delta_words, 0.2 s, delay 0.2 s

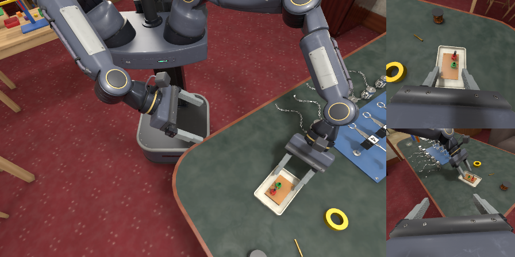R -20 463 337, 80 60 -1, -3 1 -100, 110. L 232 616 228, -47 75 -47, -71 0 71, 56. Camera 660, -6 83 56, 100 7 0

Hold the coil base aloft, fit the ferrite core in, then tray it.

R right 0 tipaway 0 L right 31 up 62 away 31 tipaway 0 open 54
